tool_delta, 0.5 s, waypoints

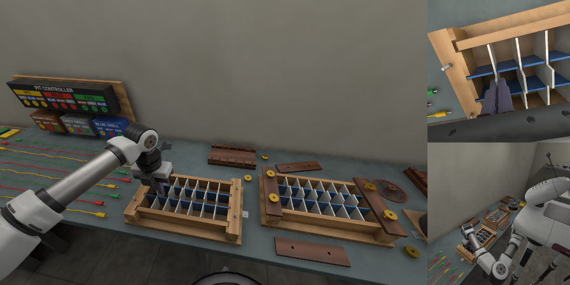R -187 474 333, 0 100 0, 99 0 -17, 2. Base. Camera 1409, 0 63 78, 100 0 0

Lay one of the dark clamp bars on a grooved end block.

R500500501500500500516 B500500500
